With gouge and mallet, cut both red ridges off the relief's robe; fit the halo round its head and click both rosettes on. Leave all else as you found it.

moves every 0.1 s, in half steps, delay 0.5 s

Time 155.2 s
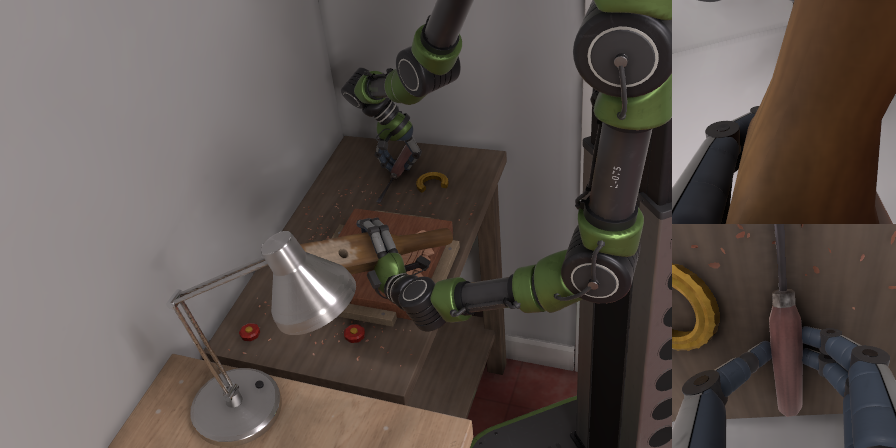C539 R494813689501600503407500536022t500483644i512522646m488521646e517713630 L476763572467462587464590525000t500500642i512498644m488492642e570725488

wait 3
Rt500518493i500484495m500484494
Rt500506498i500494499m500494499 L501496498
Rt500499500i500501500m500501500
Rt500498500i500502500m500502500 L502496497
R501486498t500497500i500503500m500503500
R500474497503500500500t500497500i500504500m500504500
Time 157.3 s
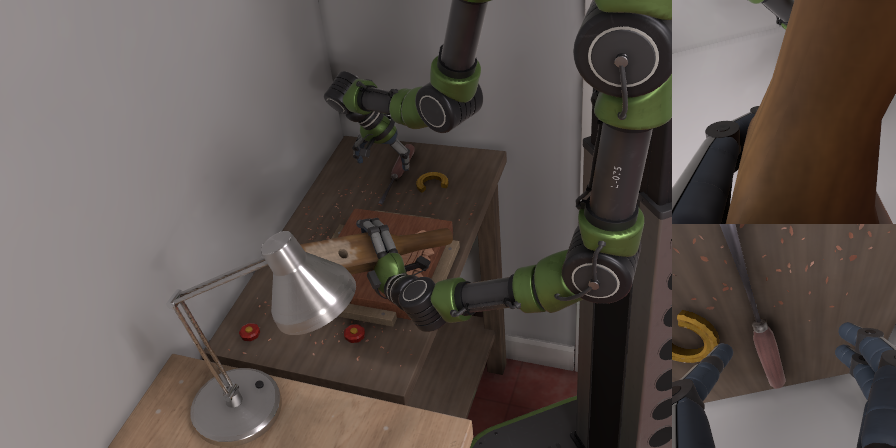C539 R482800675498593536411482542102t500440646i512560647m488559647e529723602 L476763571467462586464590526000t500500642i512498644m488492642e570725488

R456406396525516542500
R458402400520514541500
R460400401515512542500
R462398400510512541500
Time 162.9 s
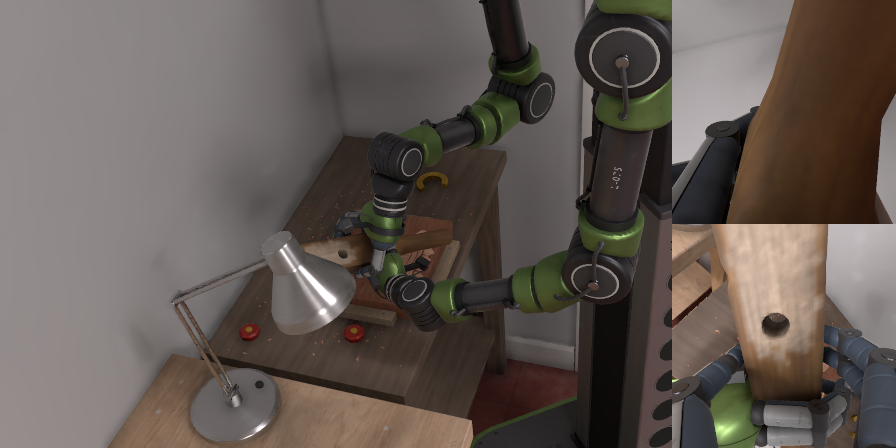C539 R470761550442577526469450581062t500459646i512538647m488538647e559722608 L476763571467462586465590526000t500500642i512498644m488492642e569725488

Rt500530492i500477495m500478495
hold
Rt500529492i500476495m500476495
hold
Lt500501501i500495503m500490501
Lt500516503i500488503m500490500
Lt500517503i500487503m500490499
Lt500516503i500488502m500491499
Lt500518502i500487502m500489500
Lt500519501i500487501m500487501
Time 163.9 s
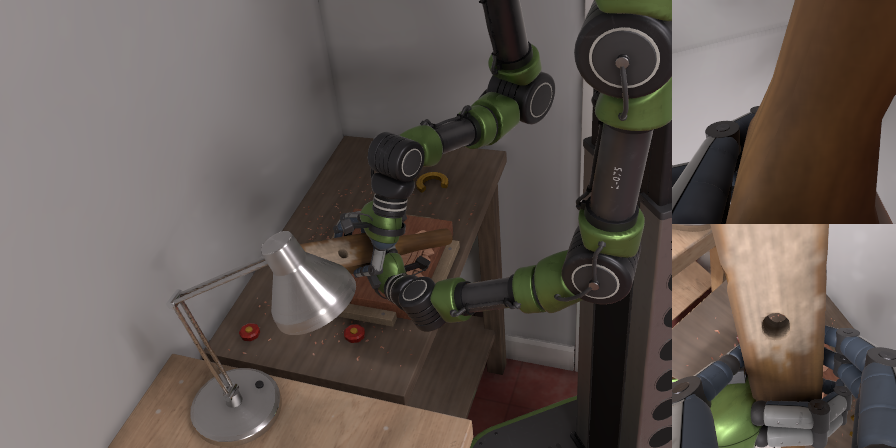C539 R470761550442577526469450581057t500462645i512536646m488536646e559722608 L476763571467463587464590525000t500500642i512498644m488492642e569725488

Lt500519501i500487501m500485502
Lt500519499i500487500m500483502
hold
hold
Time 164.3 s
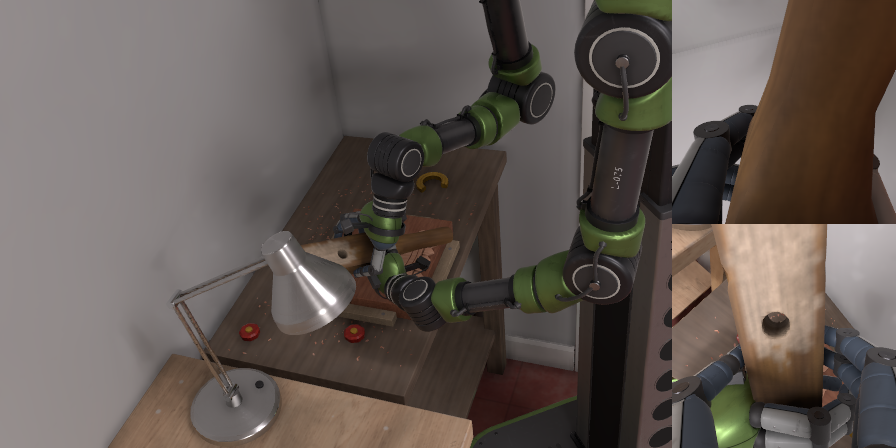C539 R470761550442577526469450581057t500463645i512536647m488536647e559722607 L476763571467463587464590525018t500518645i512485647m488480642e570725488

hold
hold
hold
L507504490503500500500t500496500i500495500m500500499
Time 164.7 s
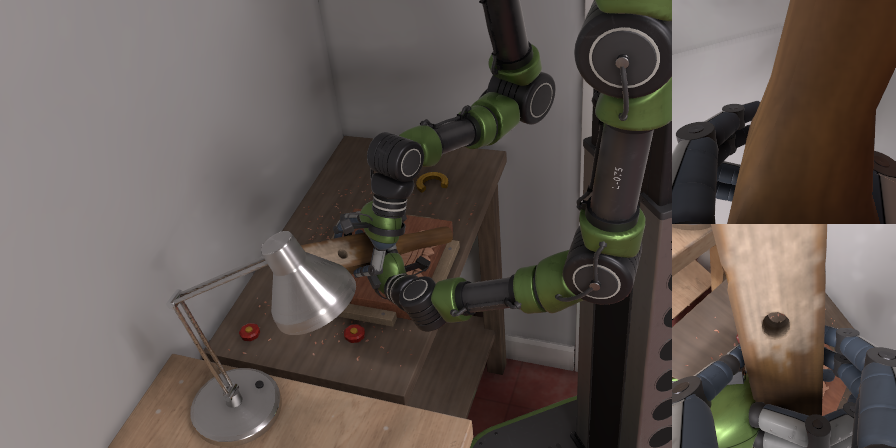C539 R470761550442577526469450581057t500463645i512536647m488536647e559722607 L476763571467463587464590524057t500541646i512470648m488463644e570725488

L510512475t500498500i500499500
L521524449t500501500m500499500
L531536421t500504500i500499500m500497501
L541544399497500500500t500506500i500495499m500496501
L551550389493502503500t500503500i500489499m500497502
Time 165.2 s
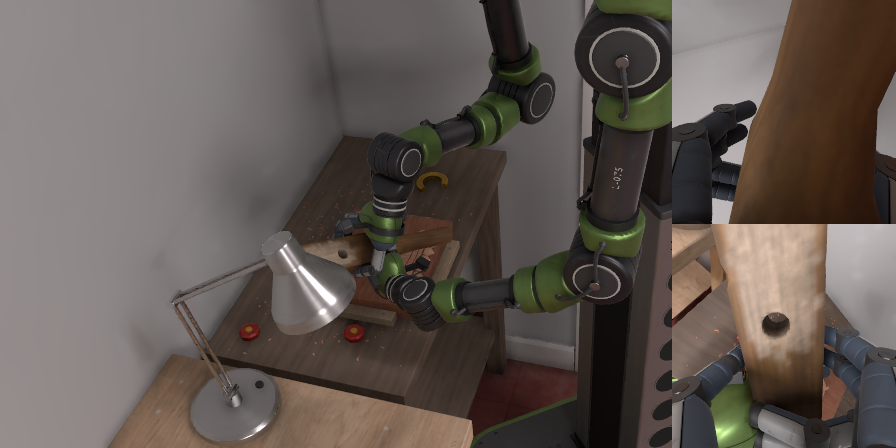C539 R470761550442577526469450581057t500463645i512536647m488536647e559722607 L476763571467463587464590524067t500546645i512466648m488458644e570725488

L562550397483506507500t500499500i500491499
R502496501500502500500 L571546413469512517500i500495499m500500502
R498498510498506499500 L576540441449520528500
R494502525498516496500 L575532462432528538500
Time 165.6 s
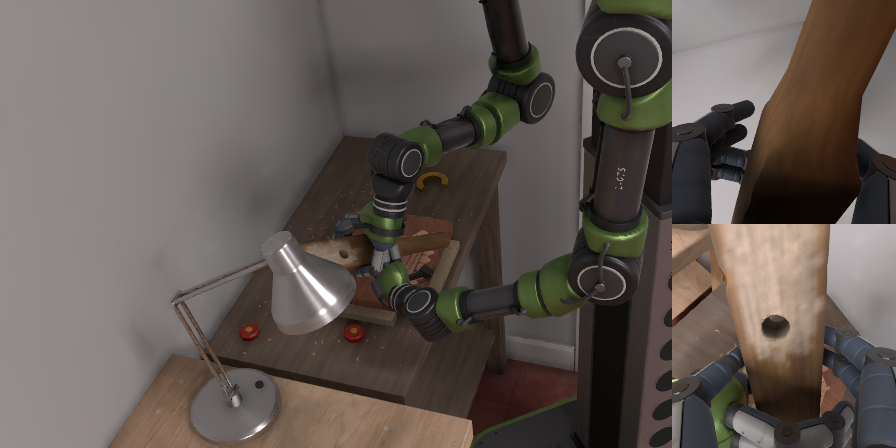C539 R470761550442577526469450581057t500462645i512536647m488536647e559721608 L478766565467462586464590525068t500546645i512464648m488457644e572725487

R484510550493532493500 L565524477417536545500
R476520576490548490500 L554518482412540548500
R468528602485562487500 L539512479410544552500
R462532620483572486500 L530508475408546551500
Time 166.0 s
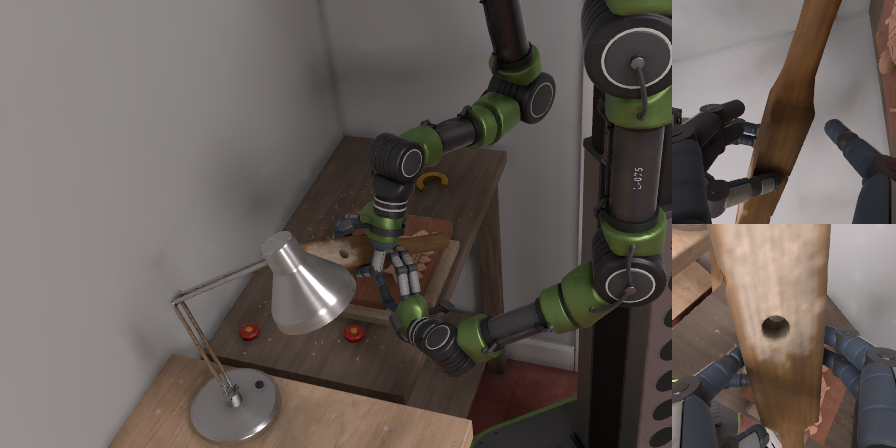C539 R470761550442577526469450581057t500462645i512536647m488536647e559721608 L487773549470468590462590519076t500547645i512455647m488454646e579725485

R460532631480580486500 L517504465408548551500
R459532635478582487500 L508502457408550548500
R461532639476584488500 L501498447406548544500
R462532642477582491500 L497496434404546543500
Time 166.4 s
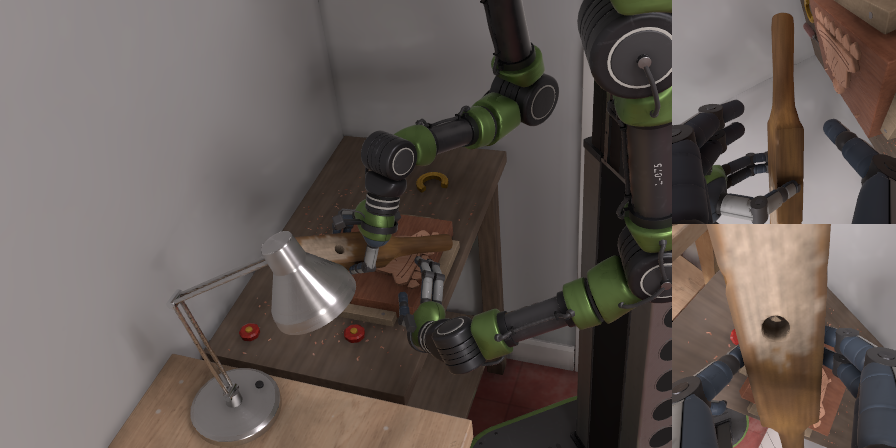C539 R467764558450581532482454587057t500462645i512536647m488536647e561722604 L499779544492508599441580489074t500547645i512455647m488455646e592723484

R468530643477582491500 L492490421402544539500
R469528645477582494500m500476493 L489486412400542538500
R475528646476582496500 L488480409404536533500
R480528647475580497500 L487476410413530530500
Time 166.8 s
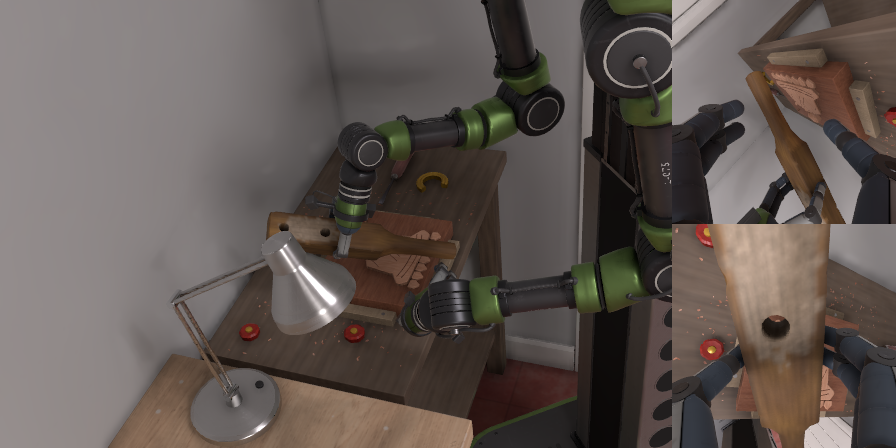C539 R460770578473588539517464592057t500462645i512536647m488536647e560723596 L502781539509555583418552475074t500547645i512455647m488455646e595723482

R484526648476578500500 L490476427431522522500
R489526648476578503500 L495480445450516516500
R493524649478576504500 L499488467470510508500
R498526650477576506500
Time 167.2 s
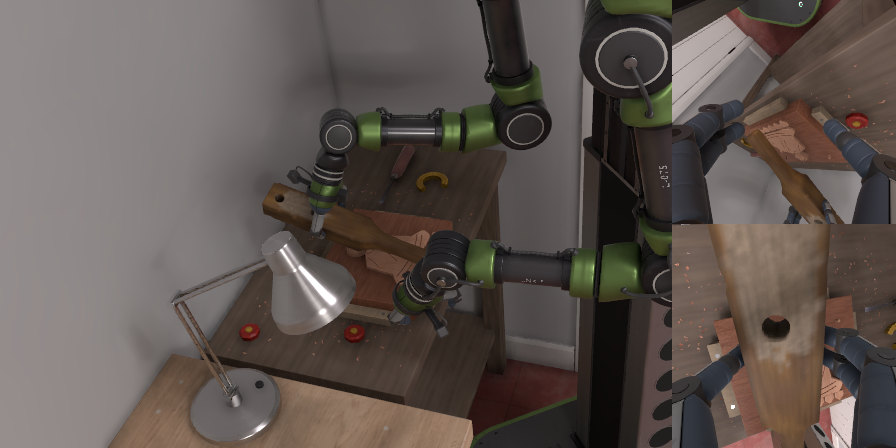C539 R455775600494594534554474580057t500462645i512536647m488536647e553724590 L501781526509590542405520477074t500547645i512455647m488455646e594722479

R500526649478572507500
R503526649480570508500 L502498497497500500500
R506526648484568508500
R509526648488566511500
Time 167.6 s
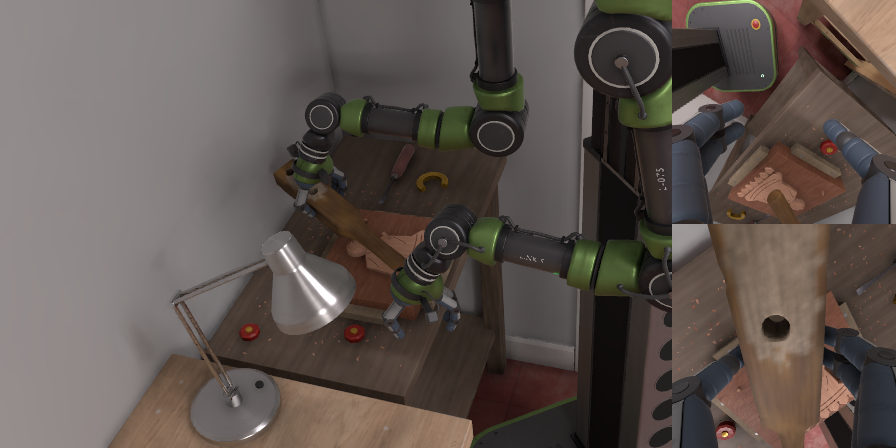C539 R452781623507598521583483553057t500462645i512536647m488536647e542725590 L499778514501600506401502485074t500547645i512455647m488455646e594722476

R513528646492562511500
R517528644496558512500
R519526633500552510500
R518522620503544510500
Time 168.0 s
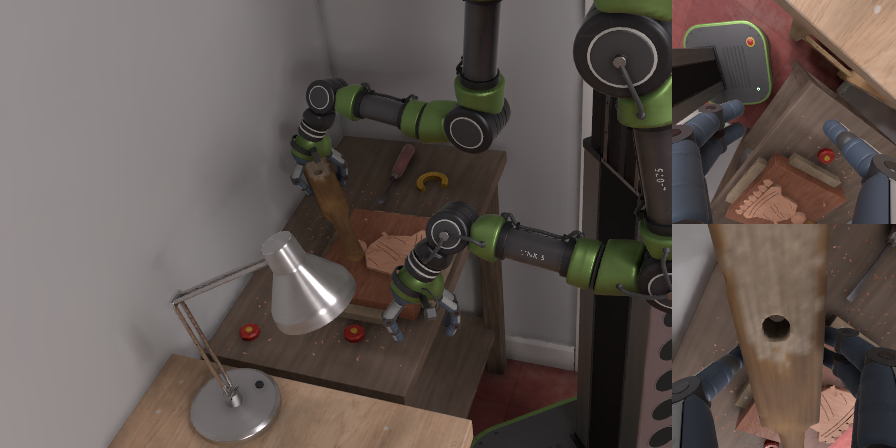C539 R451786646509599505598491519057t500462645i512536647m488536647e533724597 L499778513501600501401501486074t500547645i512455647m488455646e594722476

R517516595504534508500
R512508567504524505500
R508502537
L502500497
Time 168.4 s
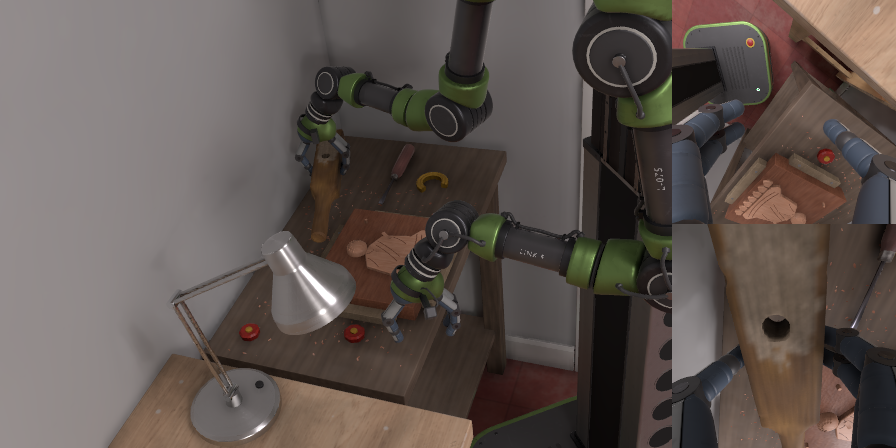C539 R452792669503600498599496486057t500462645i512536647m488536647e527722607 L499778513501600501401501486074t500547645i512455647m488455646e594722476

hold
hold
hold
hold
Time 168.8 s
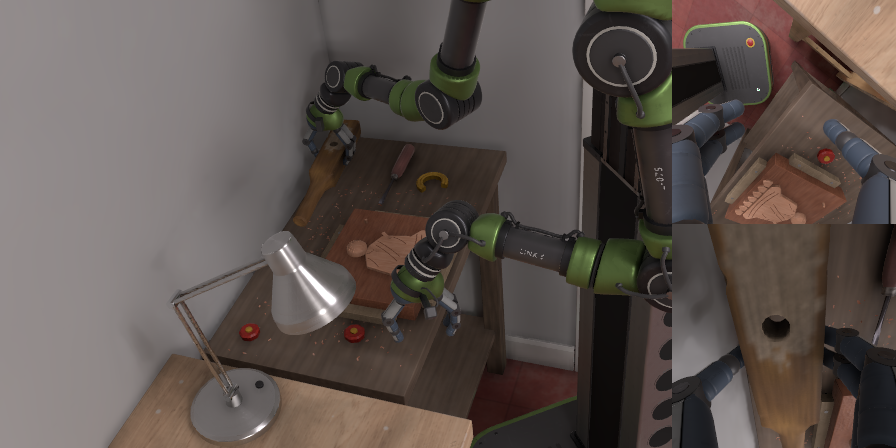C539 R454795683500600499595500469057t500462645i512536647m488536647e524721612 L499778513501600501401501486074t500547645i512455647m488455646e594722476

hold
R504492498
R502488497
hold
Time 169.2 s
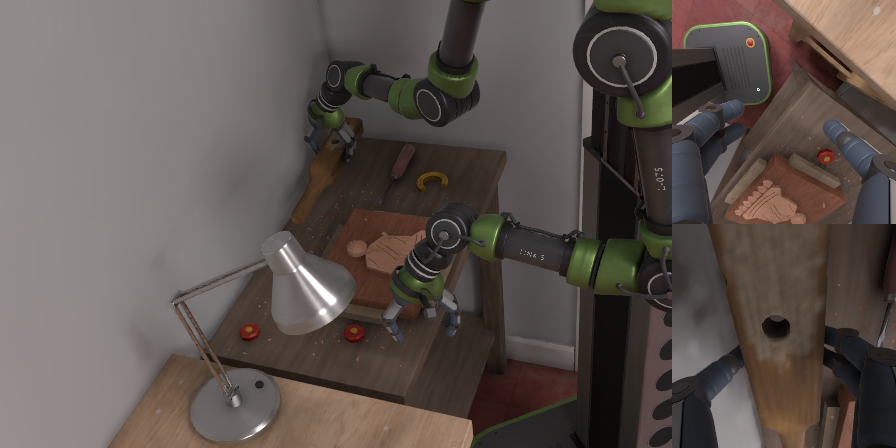C539 R454795685499600500594500467057t500462645i512536647m488536647e524720613 L499778513501600501401501486074t500547645i512455647m488455646e594722476

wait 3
R503500500
R503508500500500500500
R503522500
R500536500
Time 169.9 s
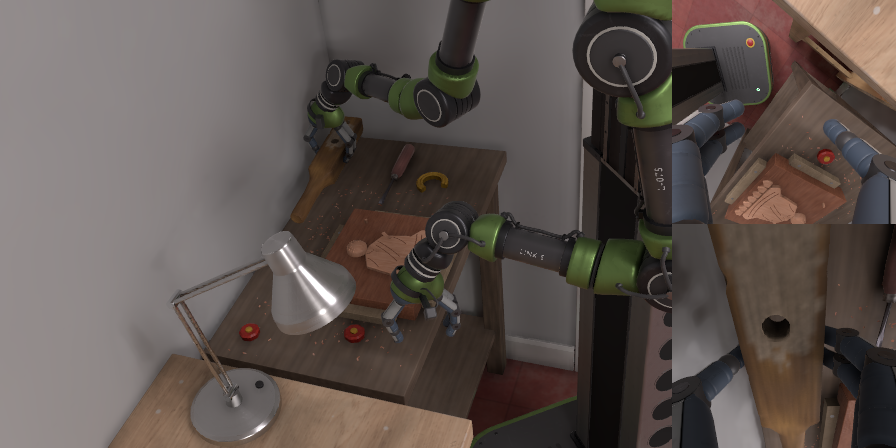C539 R454795685499600500594500467057t500462645i512536647m488536647e524720613 L499778512501600501401501486074t500547645i512455647m488455646e594722476

R500546500
R501550498500500500500
R504546498
R504538498
R503528500
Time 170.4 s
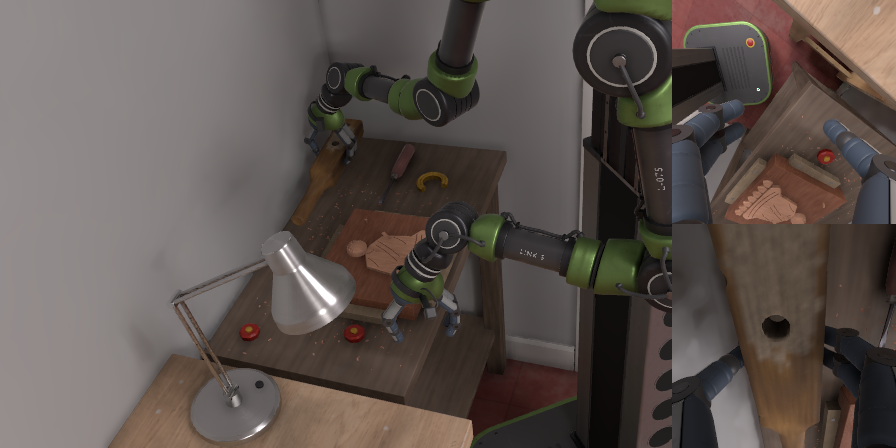C539 R454798685500600500594500467057t500462645i512536647m488536647e523720614 L499778512501600501401501486074t500547645i512455647m488455646e594722476

R503522500
R503514500
R501508498
Rt500528493
